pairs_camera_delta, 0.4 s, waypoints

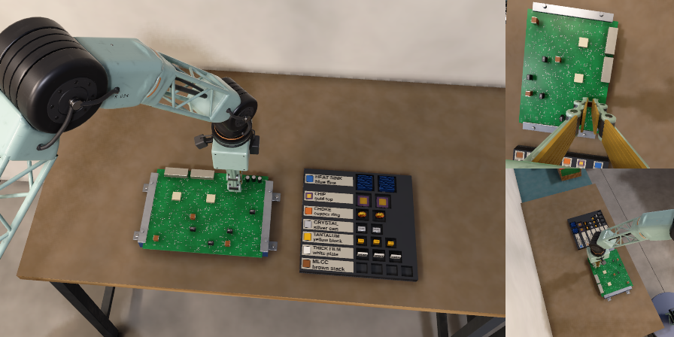R -45 35 1471, 0 50 87, 8 -86 50, 11. Base. Camera 2223, -1 -49 -87

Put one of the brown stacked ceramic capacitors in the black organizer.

position x=+22 y=-2 z=-38 rotation rx=+0.1 ry=+0.0 rz=+0.0 grip=-11 | base forward=+0 left=+0 turn_left=+0.0
